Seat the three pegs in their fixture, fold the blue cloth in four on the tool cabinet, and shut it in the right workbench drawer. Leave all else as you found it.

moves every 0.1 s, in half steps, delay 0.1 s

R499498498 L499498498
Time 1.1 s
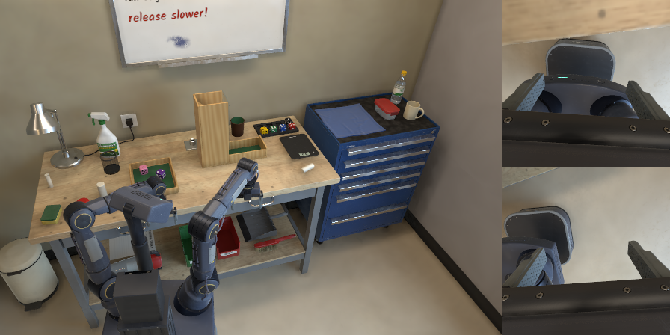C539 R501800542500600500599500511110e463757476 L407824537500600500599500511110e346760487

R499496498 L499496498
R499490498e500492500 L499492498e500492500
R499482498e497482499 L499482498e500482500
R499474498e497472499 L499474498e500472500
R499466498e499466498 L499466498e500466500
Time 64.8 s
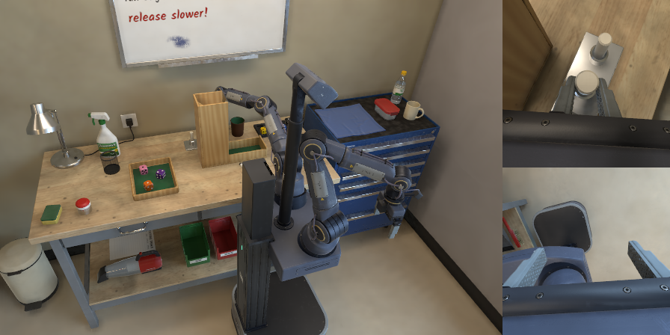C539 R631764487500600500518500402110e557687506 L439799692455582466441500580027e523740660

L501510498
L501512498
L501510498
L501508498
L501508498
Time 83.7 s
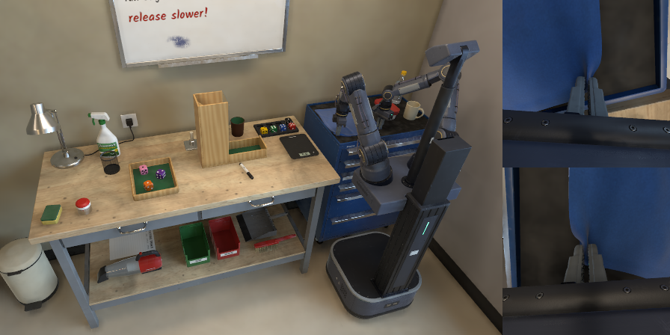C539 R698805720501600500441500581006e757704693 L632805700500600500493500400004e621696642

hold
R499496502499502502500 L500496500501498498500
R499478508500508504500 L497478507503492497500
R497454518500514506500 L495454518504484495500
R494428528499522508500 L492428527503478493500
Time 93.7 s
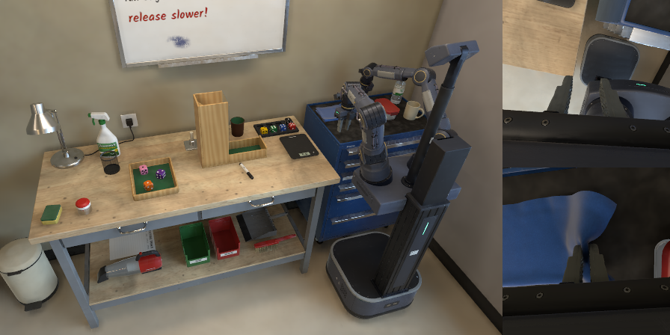C539 R668781768492596528596500528008e725710694 L622764649500600500591500542035e626695571

R420450474506500500500
R413466471507500503500
R410488472507500503500
R413510471507500503500
R416534472507500503500
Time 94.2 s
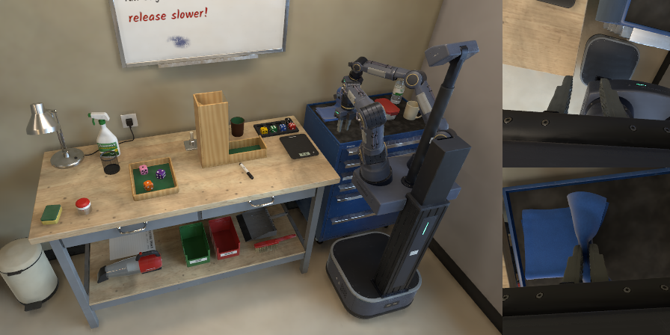C539 R646772761491594533596499528008e709715690 L622765649500600500591500542035e626695571

R426550474507500503500
R436566478506500502500
R449570483506500502500
R461572485506500502500
R471564487506500502500
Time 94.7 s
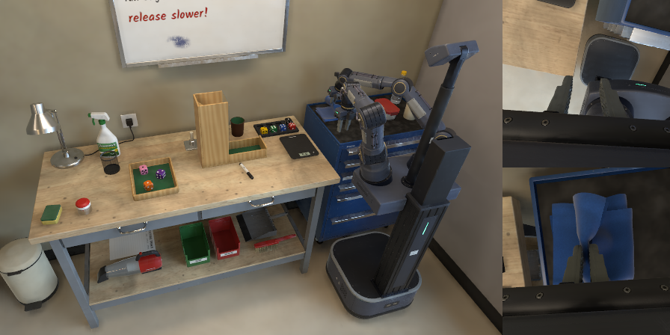C539 R628788755490592539596499528008e697724688 L622765649500600500591500542035e626695571

R480552490505500504500
R488538493503500503534
R495518496
hold
R503498499
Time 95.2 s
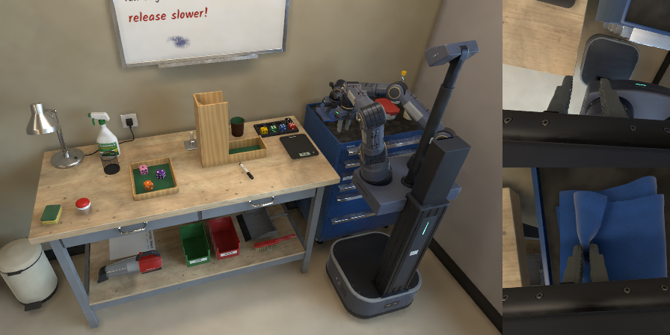C539 R624798754488590541596500528010e694727687 L622765649500600500591500542035e626695571

R503498499
hold
hold
hold
hold
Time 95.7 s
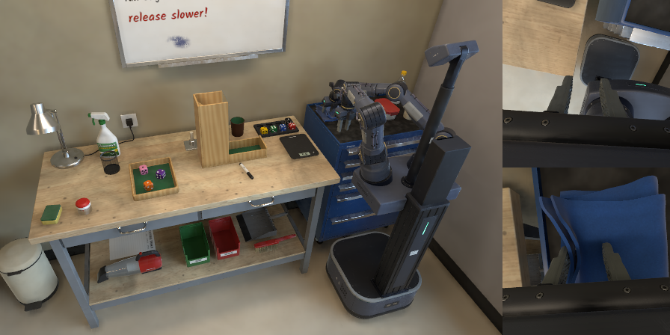C539 R623798754488590541596500528042e694727687 L622765649500600500591500542035e626695571

hold
R504498500
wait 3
R507462492
R516430491498500499504
R546432509493500497500
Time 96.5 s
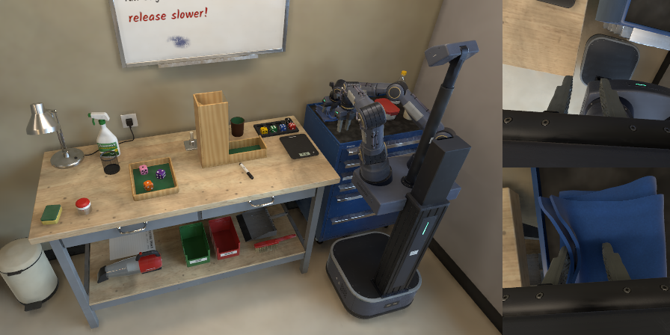C539 R624794753488590541596500528042e696723686 L622765649500600500591500542035e626695571

R578464532487500495508
R598488552482500495500
R594502551482500495500
R563504532488500498500
R524500509
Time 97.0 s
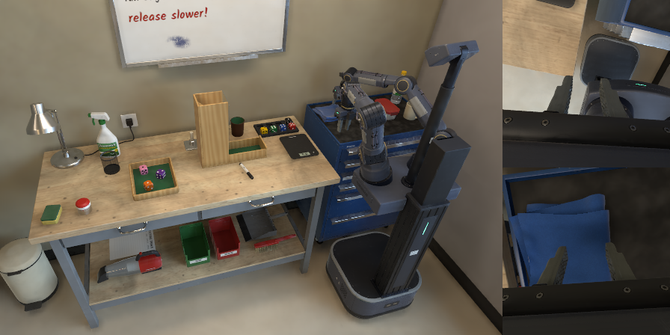C539 R645788763491595529596500528050e708721694 L623765649500600500591500542035e626695571

hold
hold
hold
hold
R506522500
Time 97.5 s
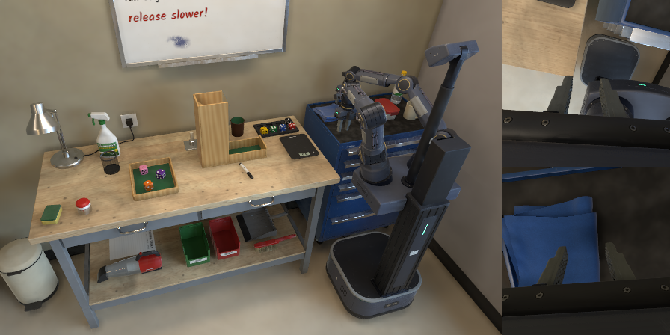C539 R645788763491596528596500528050e708721694 L622765649500600500591500542035e626695571

R510544502
R510556502501500498500
R508552501e501516513
R506546500
R506538500
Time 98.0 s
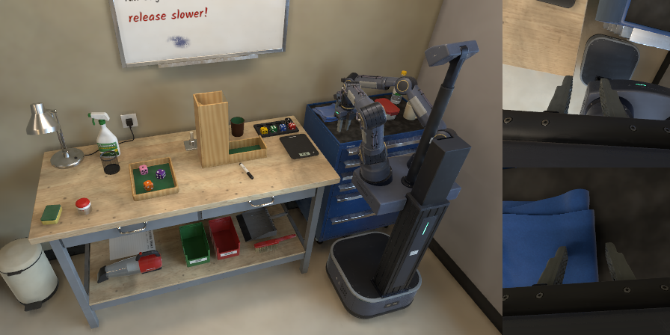C539 R647800764492596529596499528050e708724697 L622765649500600500591500542035e626695571

R503524499
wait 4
R503506499
hold
R503504497
R499504497500502500487
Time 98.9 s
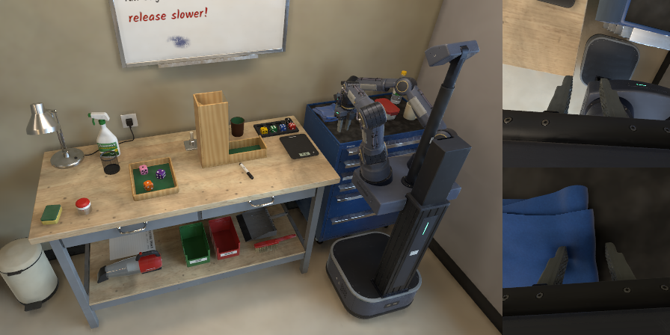C539 R647803764492595529596500528050e708725698 L622765649500600500591500542035e626695571

R493504495
R490504494501500498475
R488504493
R488504493499500497466
R490504494
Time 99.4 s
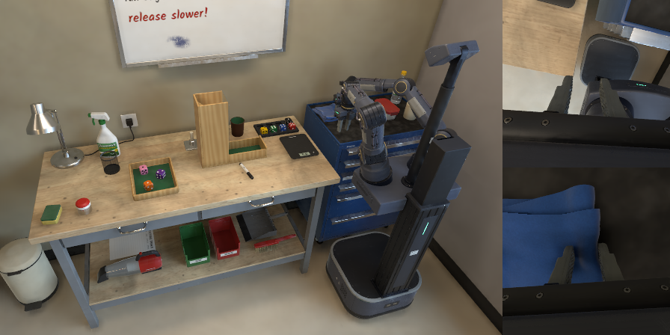C539 R643803763492595529596500528018e706727697 L622765649500600500591500542035e626695571

R491506495500500500491
R490506494500500500493
R490506494498500499494
R493506495498500499494
R500506496500500500494
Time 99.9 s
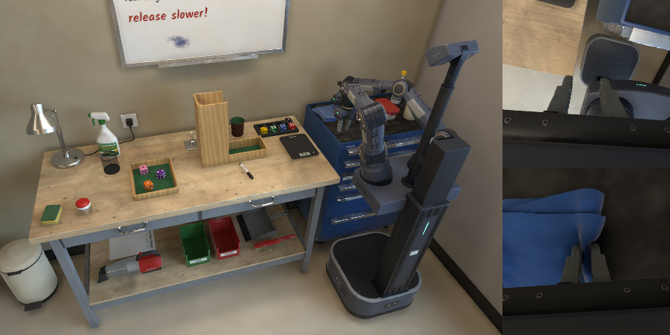C539 R641803763492595529596500527011e704728697 L622765649500600500591500542035e626695571

hold
hold
hold
R496488494
R492468493
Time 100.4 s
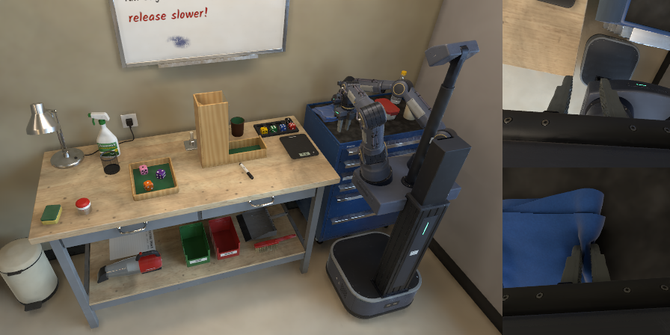C539 R641802762492595529596500527011e704728696 L622765649500600500591500542035e626695571

R486446492
R484428492
R489418489
R499416485
R517418479
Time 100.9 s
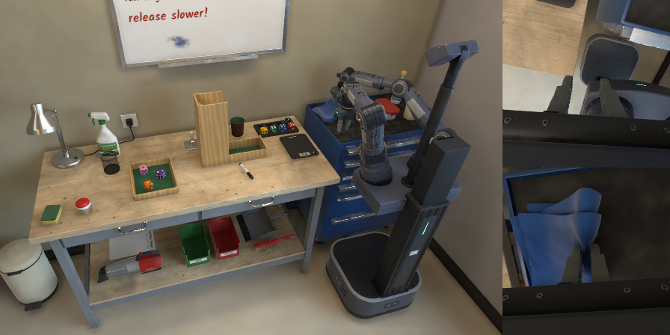C539 R637784760492595529596499527011e702725693 L622765649500600500591500542035e626695571

R534418472
R550426465
R561430463
R569436460498500499500
R577440457496500499500
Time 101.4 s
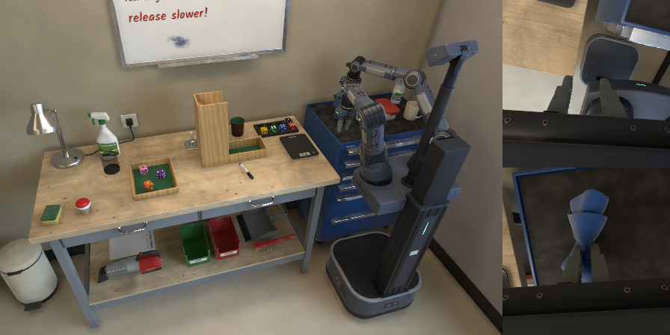C539 R652764750492595529596500528011e716706686 L622765649500600500591500542035e626695571

R582450454494500498500
R590458451494500498500
R597468447493500497500
R604478446491500496500
R608488447489500496500
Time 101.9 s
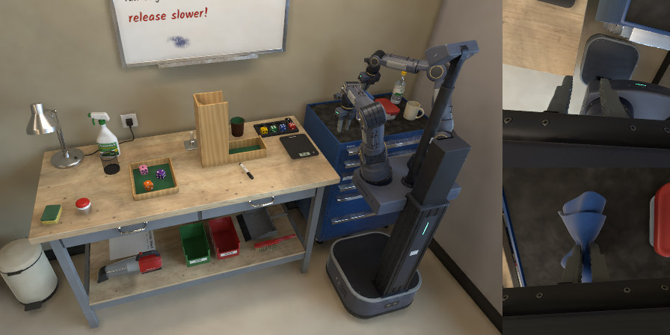C539 R674755738494597524596500528011e738692675 L622765649500600500591500542035e626695571

R609492445486500497500
R611494444486500497500
R609492443487498495500
R607494445487498495500
R609494443487500495500
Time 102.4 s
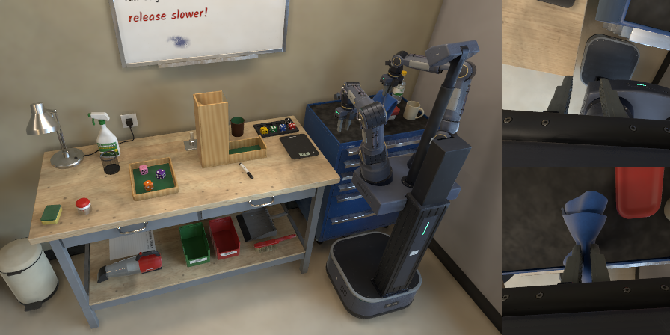C539 R705754723497599512596500529011e760687662 L622765649500600500591500542035e626695572

R612494442489500496500
R607492445489500496500
R607492445487500495500
R605492448486500497500
R590494455490500498500
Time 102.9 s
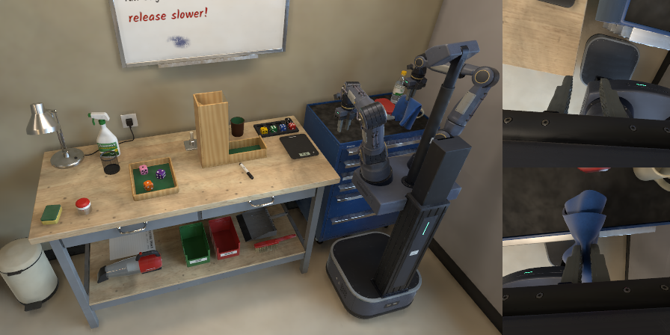C539 R733752708499600502596500529011e777687645 L623764649500600500591500542035e626695572

R567496466493500497500
R535496481
hold
hold
R500500500
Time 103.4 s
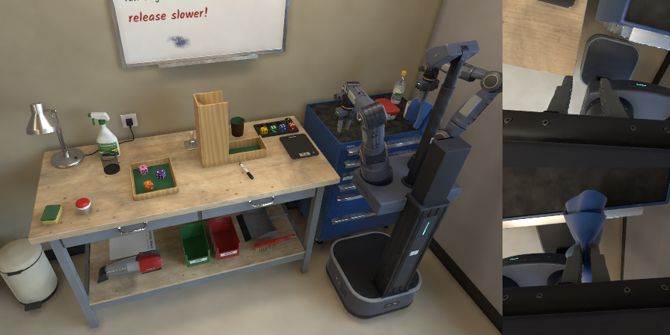C539 R739752705500600500596500529011e780688639 L623764649500600500591500542035e626695571

hold
hold
B496500500
B485500500
B471499500
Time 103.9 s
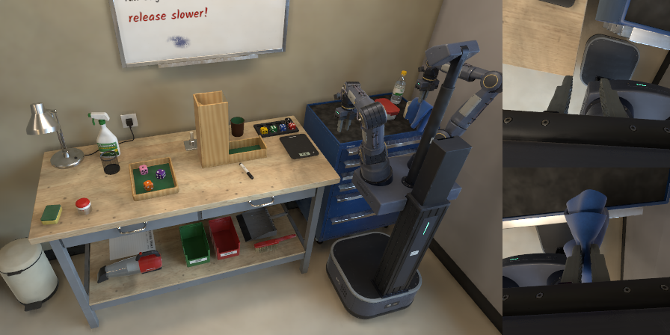C539 R740752704500600499596500529011e781688637 L623765648500600500591500542035e627695569

B463499500
B466499500
B481500500
B493503503
B497510511
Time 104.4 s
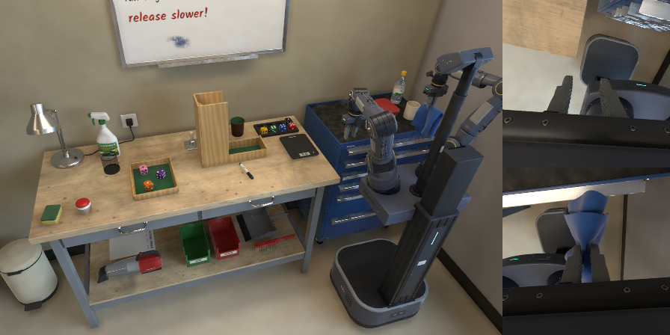C539 R744752690500600500596500529011e785688624 L627764633500600501591500542035e630695556

B494519521
B490528532
B486536541
L498500495 B483543549
B479550558
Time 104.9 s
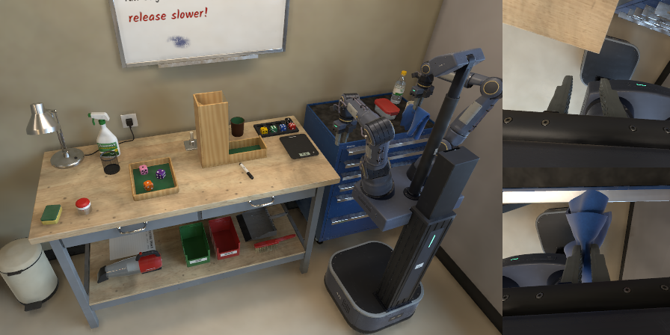C539 R718752684500600499591500541011e767688623 L609764613500600500584500553035e622695536

B477555563
B475559568
B474562572
B473563575
B472566577
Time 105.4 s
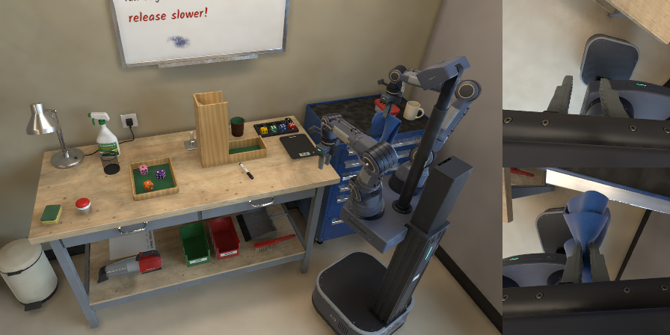C539 R669752659500600499578500562010e732688613 L582764564500600500568500573035e615695493

R501498496500498500500 B473564574
B473564573
B475560570
B478554563
B480548557
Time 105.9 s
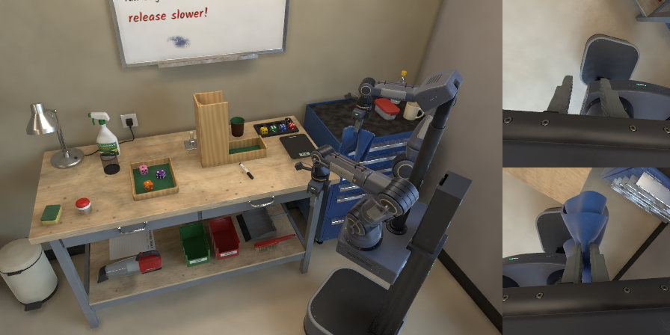C539 R628752622501600500559500581010e701688595 L568765508500600501547500588035e618695448

B482543550
B486536541
R502498499 B490527530
B493518521
B497509511
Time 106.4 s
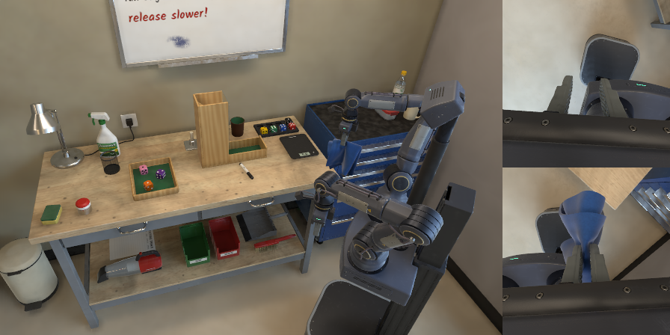C539 R611752599501600500548500588010e686688582 L568765477500600500535500594035e625695425

hold
hold
hold
hold
hold
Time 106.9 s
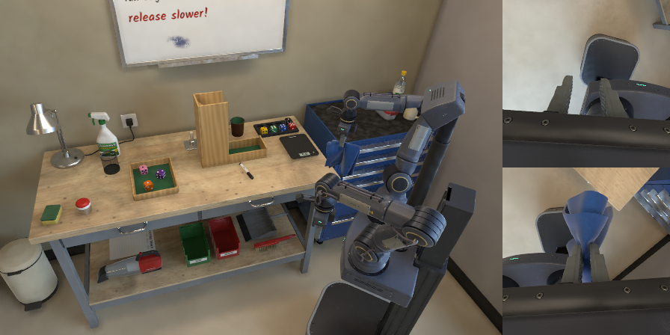C539 R610752599501600500547500588010e686688582 L568765477500600500534500594035e625695424

hold
hold
hold
hold
hold
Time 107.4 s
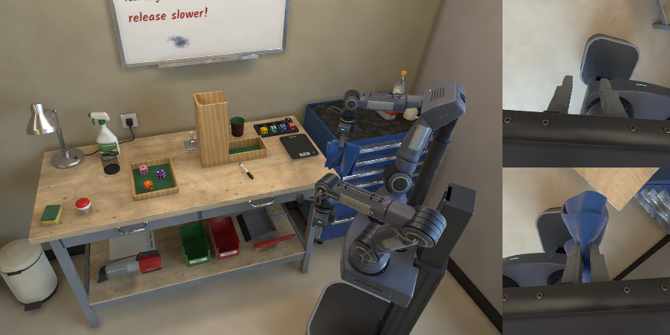C539 R610752599501600500547500588010e686688582 L568764477500600500534500594035e625695424

hold
L494516520508498499500
L487536545516498497500
L477554567524496494500
L472566585532496493503
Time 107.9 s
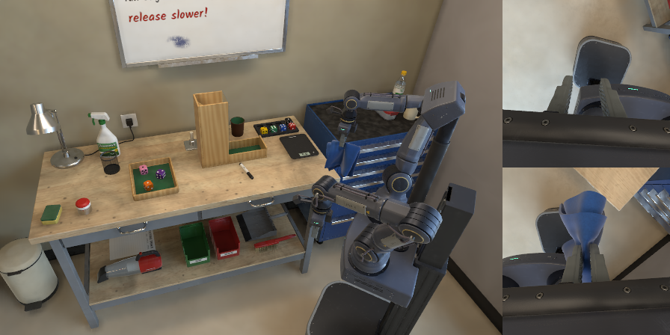C539 R610752599501600500547500588010e686688582 L565771485502599511532489594035e620692429

L469572593534494494500
L471572592534494494500
L471570592534494494500
L467570593537494495500
L468570591537494495500
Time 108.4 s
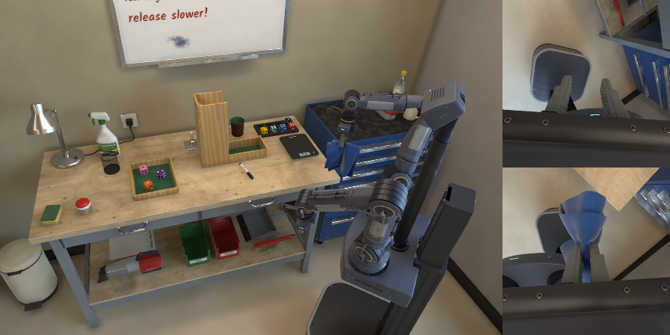C539 R610752599501600500547500588010e686688582 L557791510508591540526459587038e599687449

L465570590535494495500
L465570590534494494500
L466570592536494493500
L468566591537494495500
L470566590537494495500
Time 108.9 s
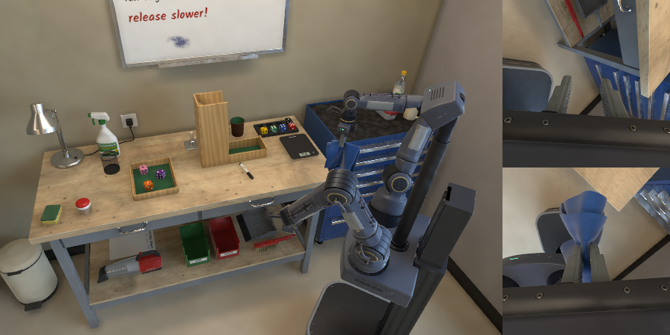C539 R610752599501600500547500588010e686688582 L548810534511574567518433572038e567699464

L467566589536494493500
L465566590536494493503
L465564590537494495500
L468564591537494495500
L467564589536492493500
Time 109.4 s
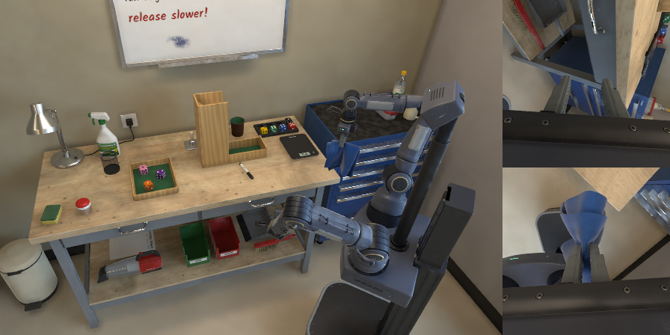C539 R610752599501600500547500588010e686688582 L539828558512549587510413548041e540733467

L465564588536492493500
L465564588537494495500
L467562584535494495500
L474550569528494494500
L481536550520496496500
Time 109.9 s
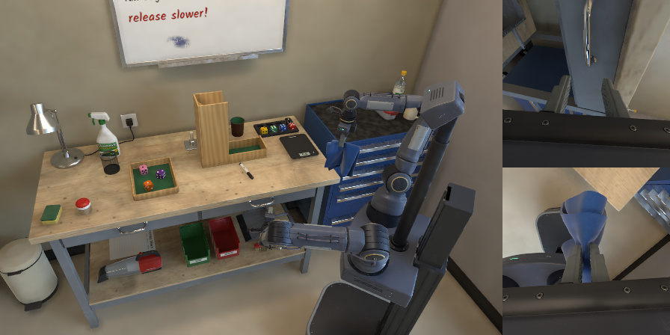C539 R610752599501600500547500588010e686688582 L530845580509520597502402520041e534770477

L488518527513496499500
L496506511
hold
hold
hold
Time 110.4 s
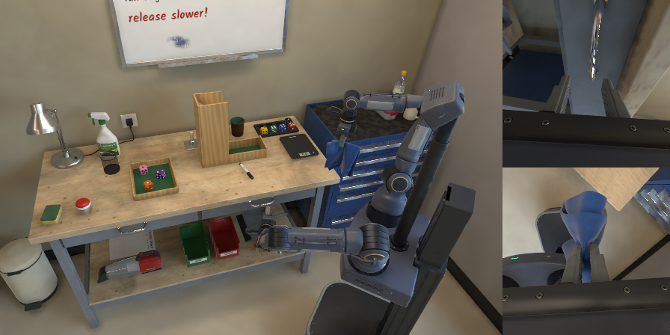C539 R610752599501600500547500588010e686688582 L529847584508515599501401515041e534776480

hold
hold
L499496498
hold
hold
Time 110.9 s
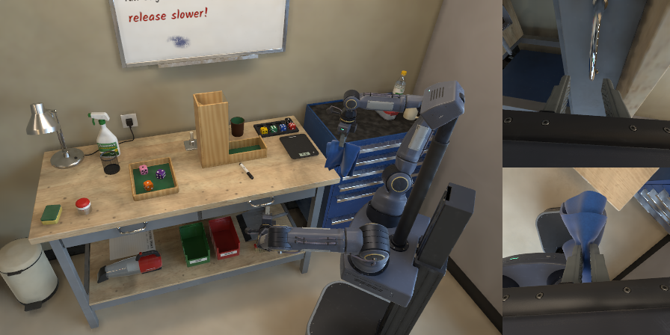C539 R610752599501600500547500588010e686688582 L528847584508515599501401515041e534776479

hold
hold
L495500524
L487500550500502500500
L487498560
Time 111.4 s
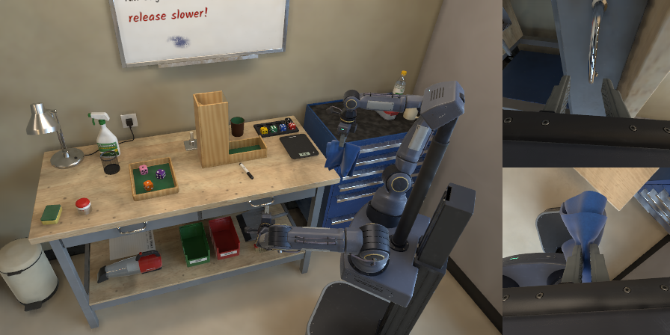C539 R610752599501600500547500588010e686688582 L527847589509515599501401515041e535777484

L487498554
L488498542
L491498530
L496498515
L500498504
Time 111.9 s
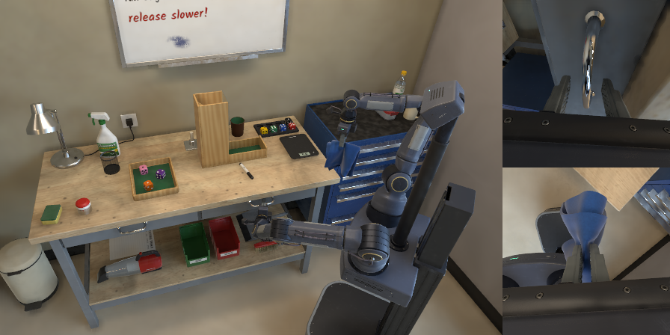C539 R610752599501600500547500588010e686688582 L524847599509515598501401515041e538779493

hold
L501498497500500500460
L501498497500500500460
L501498497500500500460
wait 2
L500498500501500502471
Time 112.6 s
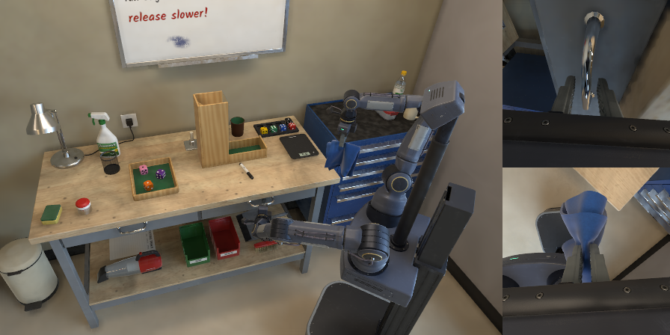C539 R610752599501600500547500588010e686688582 L524847599509515598501401515014e538779493

hold
hold
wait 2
L504498494
L508498474499500503500
L517498449
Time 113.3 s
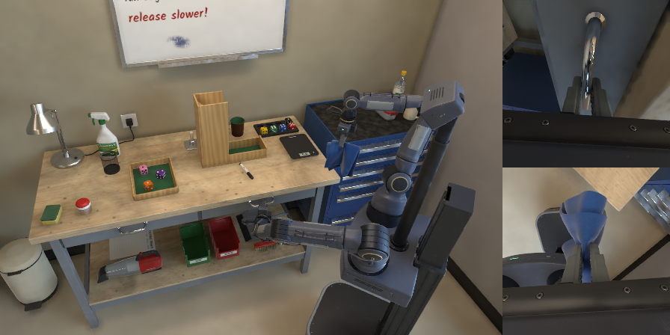C539 R610752599501600500547500588010e686688582 L524847599509514599500401514012e537780491

L526498421
L532498400
L533498398
L530498406
L528498409
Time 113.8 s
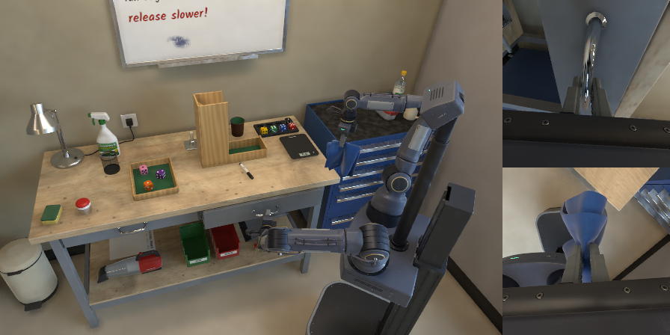C539 R610752599501600500547500588010e686688582 L531847578508515599499401515012e534775472

L529498406
L530498404
L529498406
L529500406
L529500406
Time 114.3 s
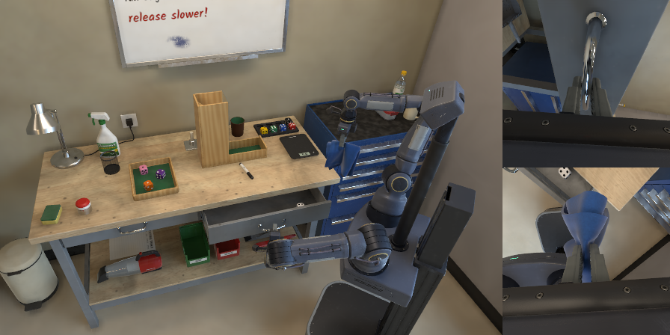C539 R610752599501600500547500588010e686688582 L538847554508515599499401515012e535771454

L530500404
L528500409
L521500425
L514500448
L506500473
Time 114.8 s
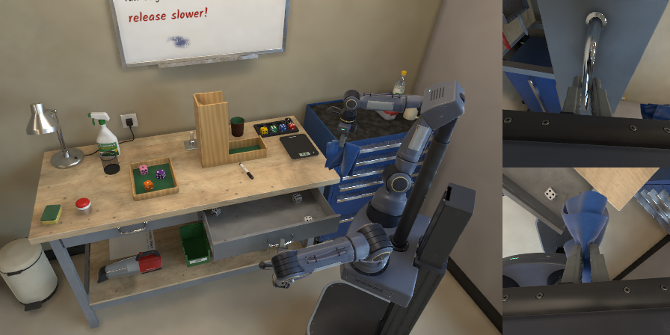C539 R610752599501600500547500588010e686688582 L545847532508514599499401515011e538768441

hold
L498500496
hold
hold
R478510490500504500500
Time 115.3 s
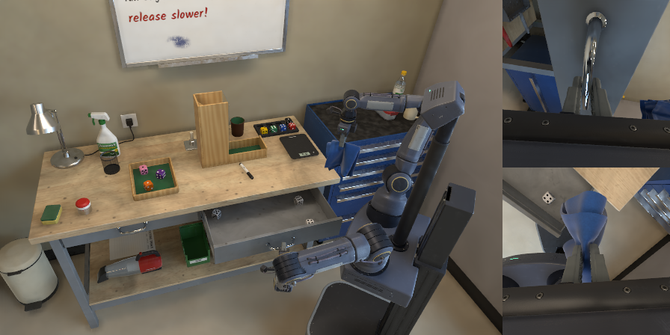C539 R610752599501600500547500588010e686688582 L546847530508514599499401515011e538768440

R451522478499510503500
R420536468499516503500
R403544460498520505500
R396548458498522505500
R396548458499524507500
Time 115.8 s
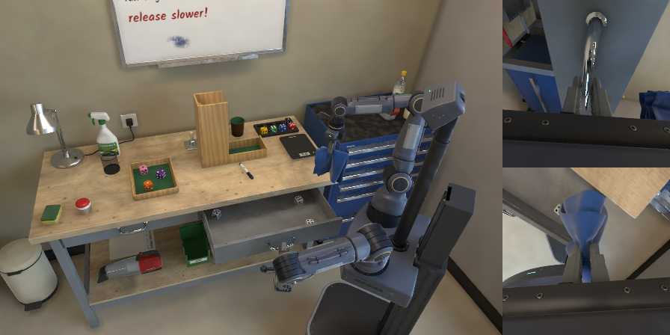C539 R592760592499600499558502582010e666687585 L546847530508514599499401515011e538767440

R393548456499524507500
R393548456496524506500
R394548457496524506500
R394548459499524507500
R394548459499524507500
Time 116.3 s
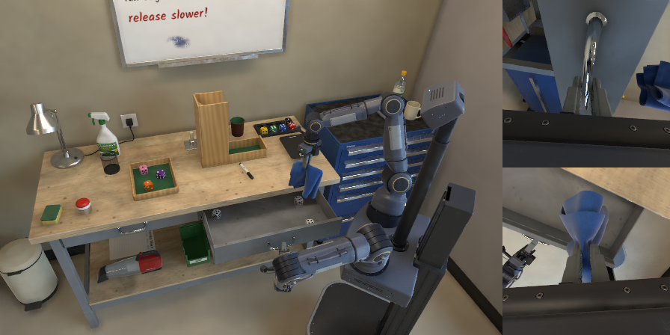C539 R563774581495600497574505568010e638691583 L546847530508514599499401514011e538767440

R392548458498524505500
R392548458496524506500
R394548457497524508500
R393548460499524507500
R393548460499524507500
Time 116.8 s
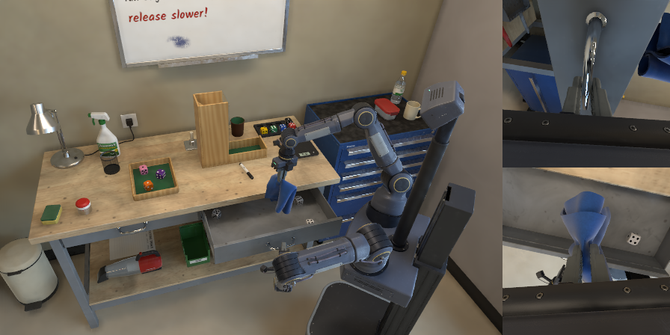C539 R534787570490599497586510551010e612704575 L546847530508514599499401515011e538767440

R395550461499524507500
R401554463497524508500
R416564469497520508500
R434576475496516511500
R461584487497510512500
